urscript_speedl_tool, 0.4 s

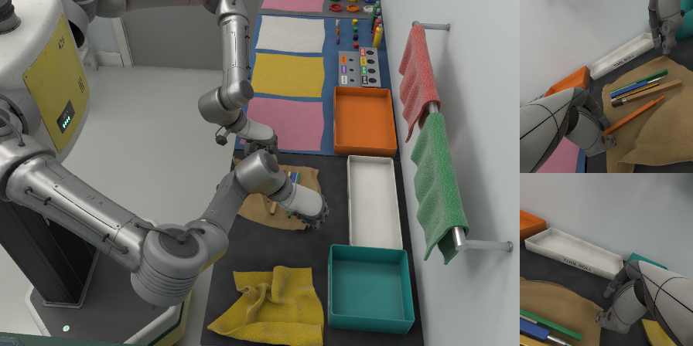R 118 988 684, 8 98 16, 95 -3 -30, 18, tips 15 28 134, 17 75 136, 7 47 80, -11 43 71. L 4 1019 889, 4 100 -7, -100 3 -8, 8, tips 16 -34 134, 16 -69 135, 7 -47 81, -11 -43 72. Base. Camera 1036, 0 77 64, 100 0 0

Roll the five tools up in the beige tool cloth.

speedl(in_tool([0.000, 0.000, 0.000, 0.00, 0.00, 0.00]), a=5) # right
rq_move(212) # right
set_thumb([0.000, 0.000, 0.000]) # right
set_index([0.000, 0.000, 0.000]) # right
set_middle([0.000, 0.000, 0.000]) # right
set_ring([0.000, 0.000, 0.000]) # right
speedl(in_tool([0.000, -0.001, 0.001, 0.00, 0.00, 0.00]), a=5) # left
rq_move(251) # left
set_thumb([0.003, -0.013, 0.000]) # left
set_index([0.002, 0.014, 0.000]) # left
set_middle([0.000, 0.000, 0.000]) # left
set_ring([0.000, 0.000, 0.000]) # left
set_base([0.000, 0.000, 0.000])
